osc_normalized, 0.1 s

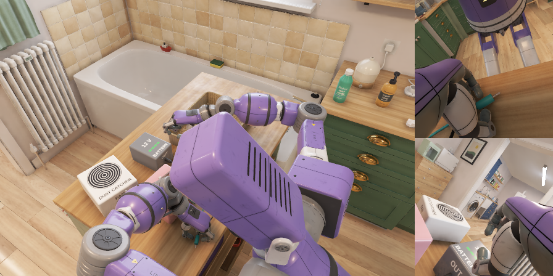R 589 -252 162, 43 33 -84, 66 52 54, 13, tips 17 27 106, 18 67 107, 7 43 74, -10 41 66. L 342 -32 -4, -5 13 -99, 94 33 -1, 12, tips 17 -27 106, 18 -66 108, 6 -43 74, -10 -40 66. Base. Camera 72 311 886, 39 -60 -70, -85 -53 -2

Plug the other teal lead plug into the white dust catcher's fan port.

[0.000, 0.000, 0.000, 0.000, 0.000, 0.000, 0.74, 0.000, 0.000, 0.000, 0.000, 0.000, 0.000, 0.000, 0.000, 0.000, 0.000, 0.000, 0.000, 0.000, 0.000, 0.000, 0.000, 0.000, 0.000, 0.80, 0.002, -0.021, -0.004, 0.001, 0.019, -0.001, 0.000, 0.000, 0.000, 0.000, 0.000, 0.000, 0.000, 0.000, 0.000]
